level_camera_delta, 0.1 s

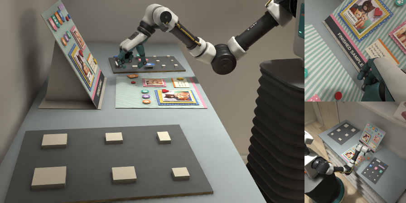R -63 444 1362, 0 100 0, -90 0 -44, 32, tips 16 13 113, 16 76 108, 6 44 74, -10 40 66, -22 39 59. Base. Camera 506, 1 39 92, 100 -4 0

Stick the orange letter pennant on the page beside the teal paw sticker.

R500501507500520500497t500504498i500498499m500500499r500500500l500500500
